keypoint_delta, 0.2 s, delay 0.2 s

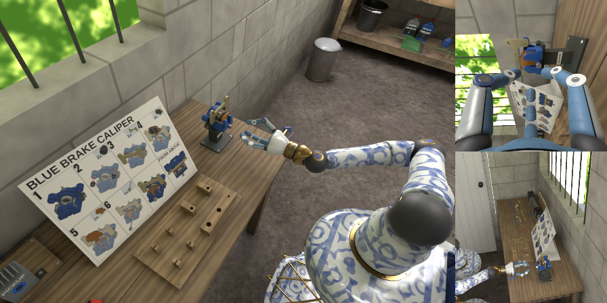R 105 658 660, -85 1 52, -27 85 -45, 40, tips 0 -28 146, 24 14 146, -24 14 146. Base. Camera 786, 4 76 65, 100 -5 0

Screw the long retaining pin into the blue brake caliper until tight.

done
